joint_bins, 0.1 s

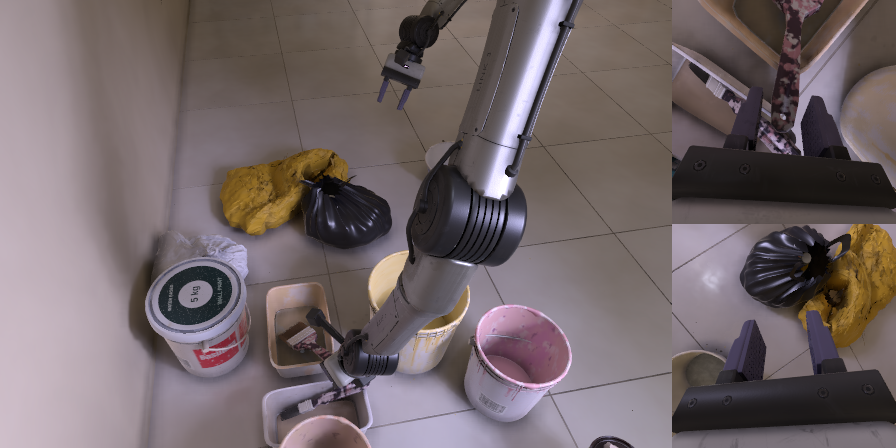R joints -48 38 -18 115 -147 24 -60, 118 -236 330, 39 45 -80, 92 -28 28, 42. L joints 19 35 -94 43 8 14 -145, 277 349 114, 27 -37 -89, -81 -59 0, 40. Torso joints 32. Base. Camera 304 792 953, -3 -70 -71, -100 5 0

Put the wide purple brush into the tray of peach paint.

128 128 128 128 128 128 128 115 128 128 128 128 128 128 128 124 128 128 128 128
